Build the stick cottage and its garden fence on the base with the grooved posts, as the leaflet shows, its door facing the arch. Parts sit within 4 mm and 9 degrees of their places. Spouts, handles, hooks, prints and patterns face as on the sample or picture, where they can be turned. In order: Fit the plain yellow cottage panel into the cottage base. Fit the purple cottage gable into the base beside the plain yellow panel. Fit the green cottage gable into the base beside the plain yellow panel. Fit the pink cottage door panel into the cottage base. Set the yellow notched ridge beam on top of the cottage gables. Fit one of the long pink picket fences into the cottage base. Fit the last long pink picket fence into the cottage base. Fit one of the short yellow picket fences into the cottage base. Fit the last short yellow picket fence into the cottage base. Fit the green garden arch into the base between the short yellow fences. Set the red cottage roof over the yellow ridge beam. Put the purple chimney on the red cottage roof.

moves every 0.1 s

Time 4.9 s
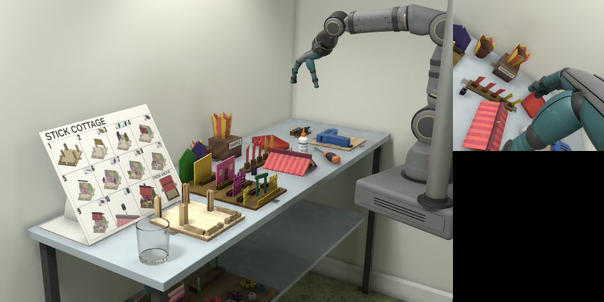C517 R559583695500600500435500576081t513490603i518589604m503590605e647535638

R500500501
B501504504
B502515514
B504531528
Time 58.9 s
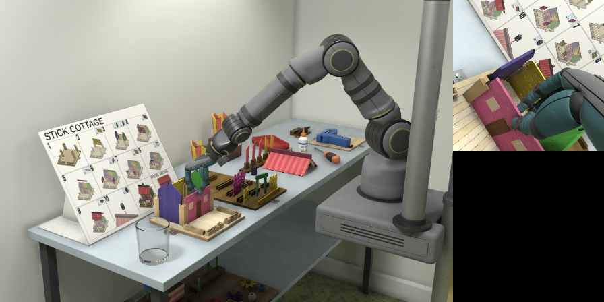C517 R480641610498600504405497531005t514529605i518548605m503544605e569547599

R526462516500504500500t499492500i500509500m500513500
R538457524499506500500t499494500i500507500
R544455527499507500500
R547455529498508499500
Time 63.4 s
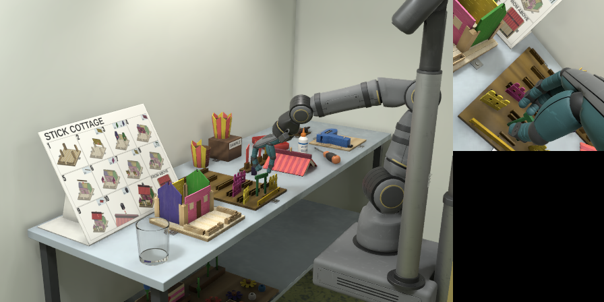C517 R526636640500600500416500554022t513522605i518556605m503557605e625575612

R500522500e501526501
R500517501e501524501
R500510501e501516501
hold
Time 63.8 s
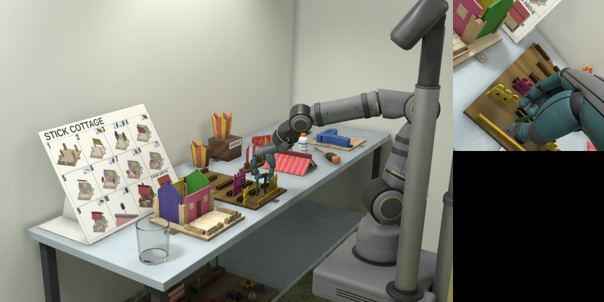C517 R526642640500600500416500554022t513522605i518556605m503557605e626583612

hold
hold
R499508501
R499516501
R500525501
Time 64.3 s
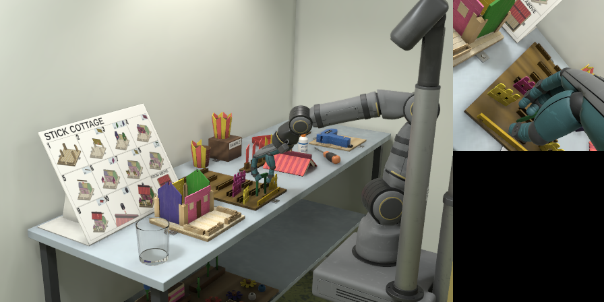C517 R526644640500600500416500554022t513522605i518556605m503557605e625583612

R500528501500501500500
R500527500
R499523500
R499514500
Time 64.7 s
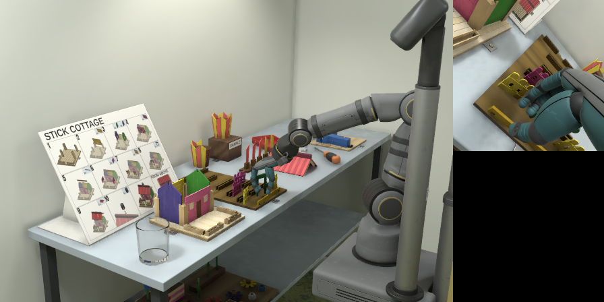C517 R526653640500600500416500555022t513522605i518556605m503557605e622582611

R500507501
hold
hold
hold
R500505500
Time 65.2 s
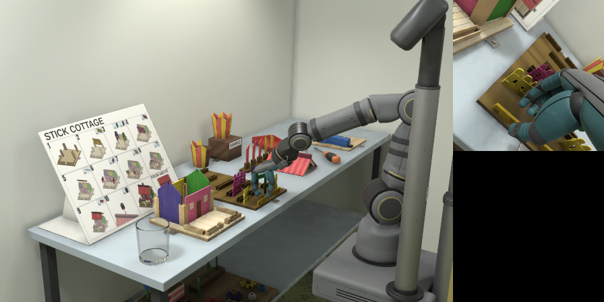C517 R526655640500600500416500555022t513522605i518556605m503557605e622582611

R500511500
R500514500
R500513501
R499508501
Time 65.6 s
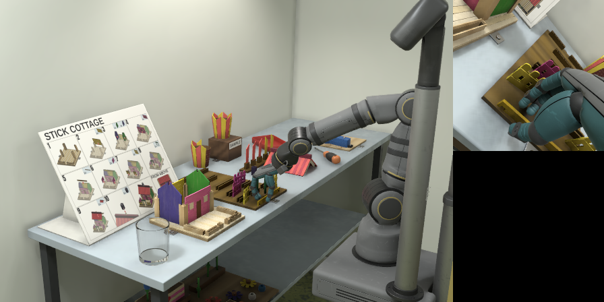C517 R526658640500600500416500555022t513522605i518556605m503557605e620582610

hold
hold
hold
Rt500507500i500495500m500495500
hold
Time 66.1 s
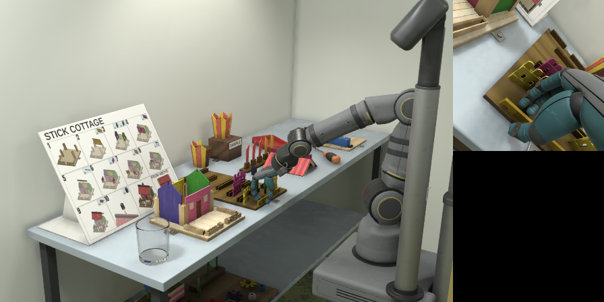C517 R526659640500600500416500555021t513523605i518556605m503556605e619582610

Rt500507500i500495500m500495500
Rt500506500i500494500m500494500
Rt500506500i500495500m500495500
Rt500506500i500494500m500494500
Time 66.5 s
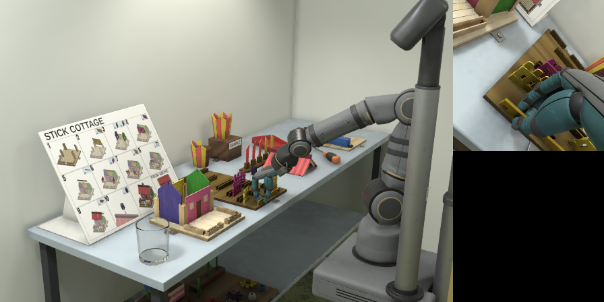C517 R526659640500600500416500555006t513531605i518550606m503549606e619582610

Rt500506500i500494500m500494500
Rt500503500i500494500m500494500
Rt500505498i499497499m501499499
Rt501507497i499497498
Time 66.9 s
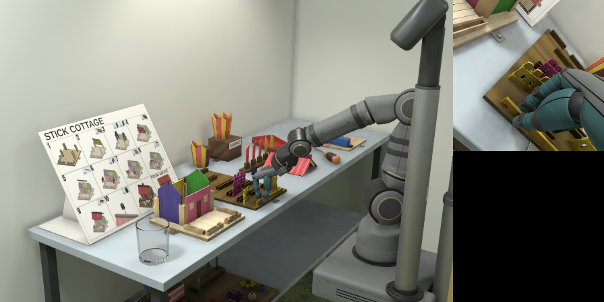C517 R526659640500600500416500555001t513532606i518546607m503545606e619582610

Ri499498498
Ri500499498
hold
hold
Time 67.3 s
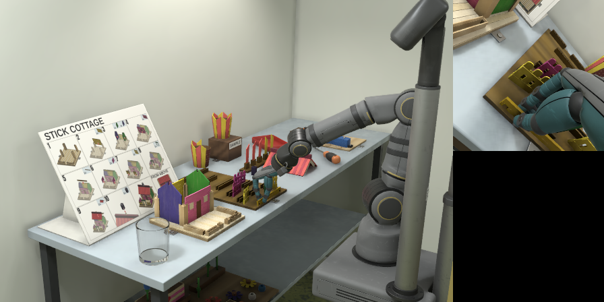C517 R526659640500600500416500555000t513534605i518546606m504547605e619582610

hold
hold
R500491501
R499481500
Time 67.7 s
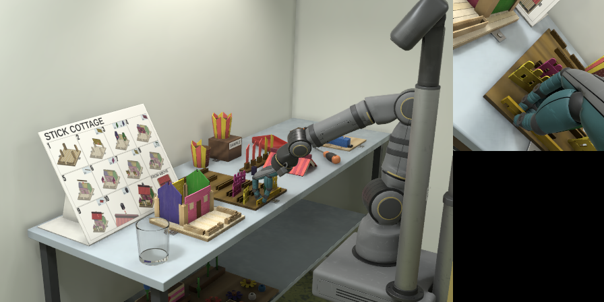C517 R526659640500600500416500555000t513534605i518547605m504547605e619582610

R497463499
R492450497
R481443492
R469446486
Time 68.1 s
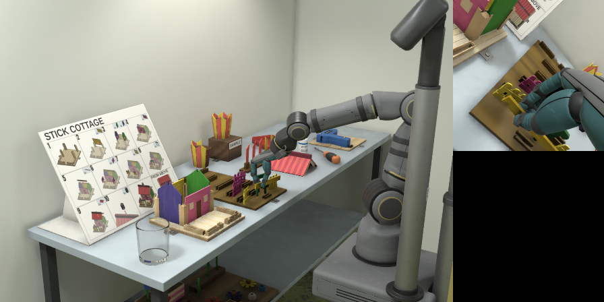C517 R524644639500600500416500555000t513534605i518547605m504547606e622583611

R456457479500501500500
R447469475
R440480472500502500500
R438486471
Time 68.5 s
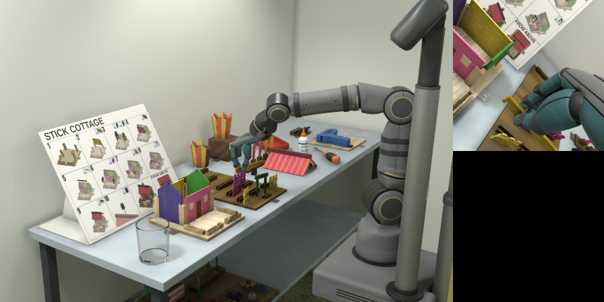C517 R507632630500600500417500556000t513534605i518547605m504547606e608580609

R437490470
R437490471499501501500
R437490470499501501500
R438489471500502501500
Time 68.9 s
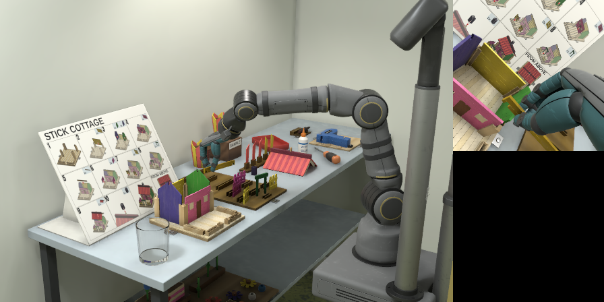C517 R486628620501600500418501557000t513534605i518547605m504547606e587583605

R440490472e437529485
R444492475
R459499481500501501500
R475506489t501504499m500497499
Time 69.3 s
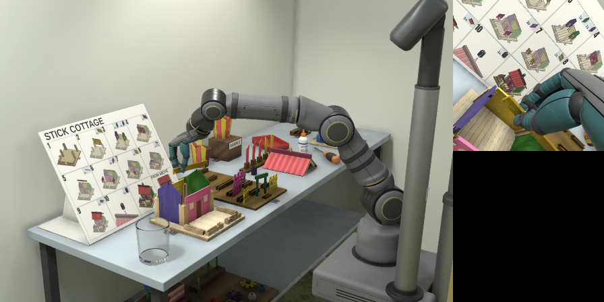C517 R467626610501600500419501558000t513534605i518547605m504547606e567594600

R490507496
hold
hold
hold
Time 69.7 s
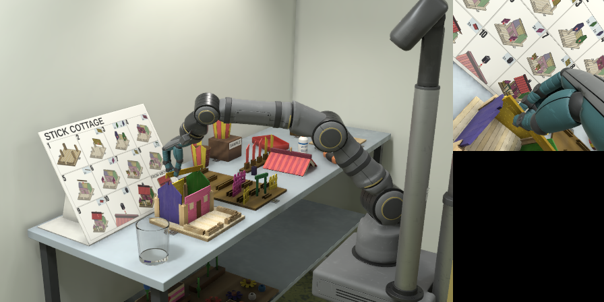C517 R465628608500600500419500559000t513534605i518547605m504546605e564596600

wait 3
R501499501
hold
hold
R501500500502496499500
R500502500503493497500
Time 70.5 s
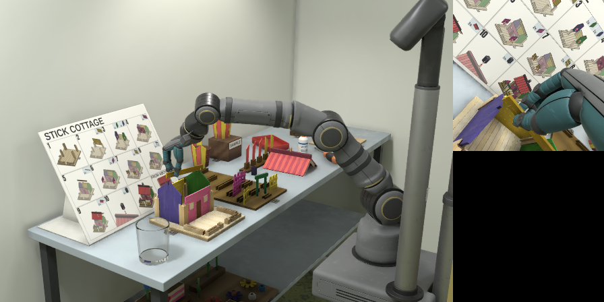C517 R465628608501600501418500557000t513534605i518547605m504546605e565596600

R500503499505490496500
R500503500505491495500
R501502500503493497500
hold
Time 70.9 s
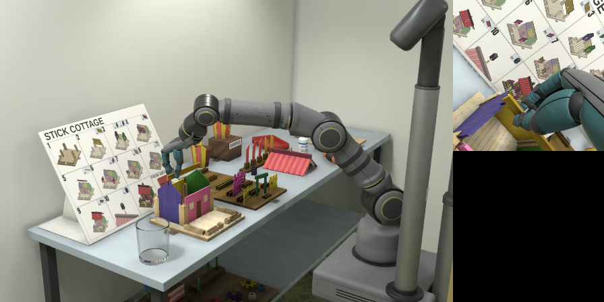C517 R465629608505600506413501549000t513534605i518547605m504546605e564596600

R500500501500499499500
hold
R500500501
hold
R501500501
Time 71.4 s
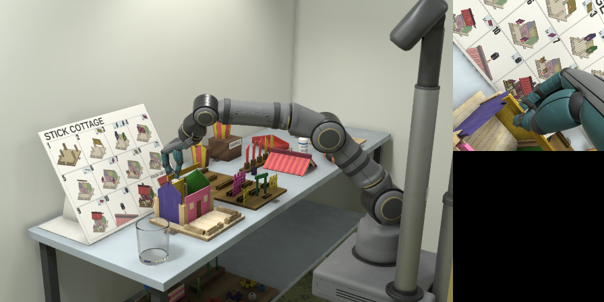C517 R465629608506600507412502548000t513534605i518547605m504546605e564597600

R500501501
R500505501
R500508501
R501510501
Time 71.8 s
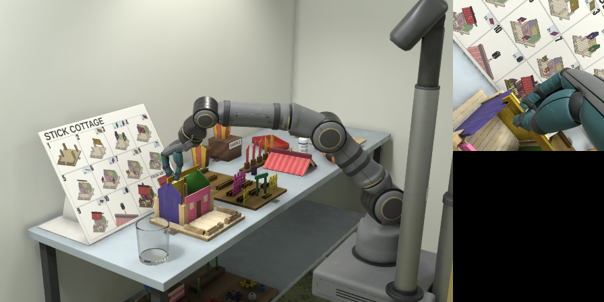C517 R465631608506600507413502548000t513534605i518547605m504546605e564596600

R501509501
R501508501
R500506501
hold
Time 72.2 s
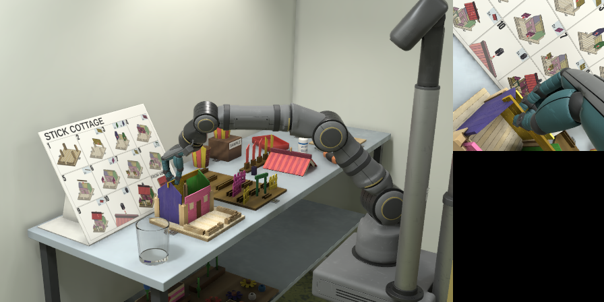C517 R465634608506600507412502548000t513534605i518547605m504546605e565596600

hold
hold
R501499501t500504499m500499500
R501498501t500501500i500499500
R501497501t500499500i500501500m500501500
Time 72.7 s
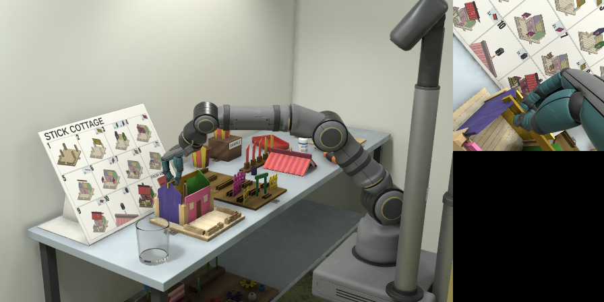C517 R465634608506600507413502548001t513533605i518547605m504547606e565596600

R500495501t500499500i500502500m500501500
R500489501t500498500i500502500m500502500
R502481503500500501500t500497500i500503500m500503500
R510471511t500493500i500506500m500506500
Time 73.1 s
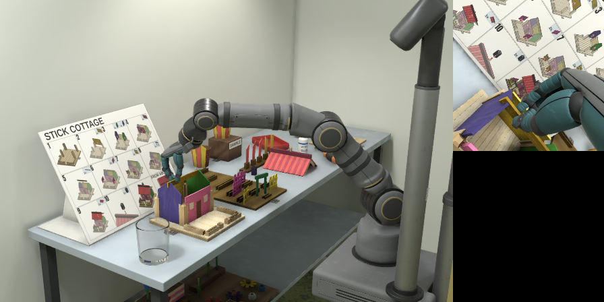C517 R465631608505600507413502548005t513531605i518550605m504548606e564596600

R520466522499500501500t500489500i500511500m500511500
R532475535498499501500t500488500i500511500m500511500
R541491544498499501500i500507500
R546505550498499501500
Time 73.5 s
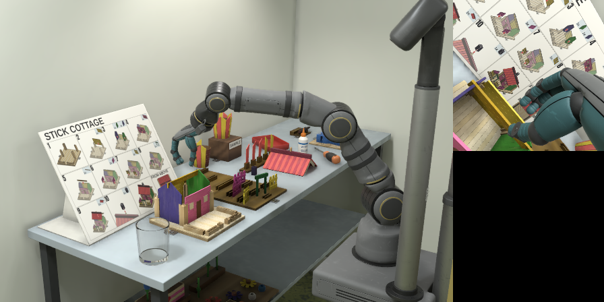C517 R473623618504600505412501548028t513520605i518560605m504560606e573589604

R547510551498499502500
R547511552
R547512552498499501500
R547513551498499501500
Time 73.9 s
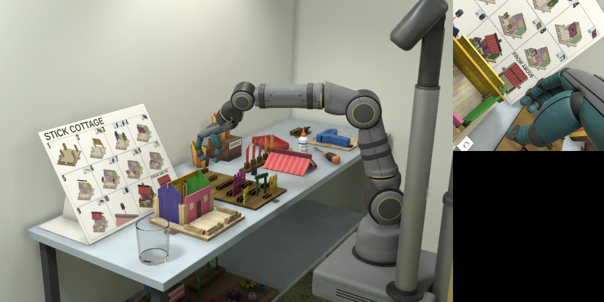C517 R489626636502600503412500547030t513518605i518561605m504561606e589583609

R546515549498499501500
R541520544498499501500
R533527537
R523535527
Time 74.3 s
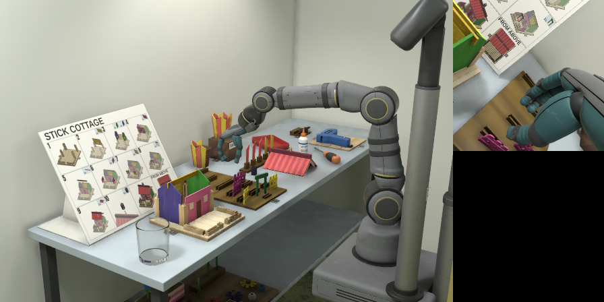C517 R503633651500600501411500545030t513518605i518561605m504561606e599581610

R515538518499500500500
R508535509
R504528504
R501516502
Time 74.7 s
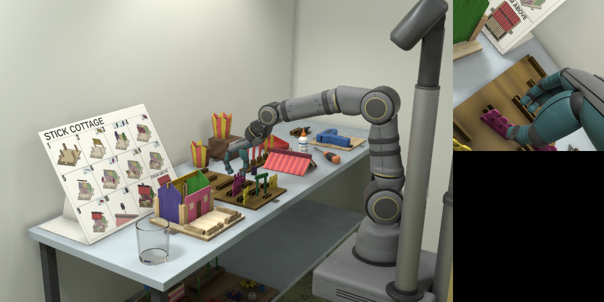C517 R507645656500600500411500545030t513518605i518561605m504561606e599581611

R500507501
hold
R500500500
hold
R500501500t500506500i500497500m500496500
R500508500t500508500i500495500m500494500
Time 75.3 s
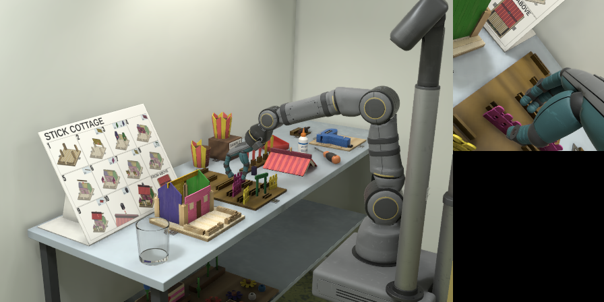C517 R507647656500600500411500545029t513519605i518561605m504560606e598581611

R500516500i500495500
R500520500t500507500i500494500m500494500
R500518501t500507500i500494500m500494500
R500511501t500506500i500494500m500494500
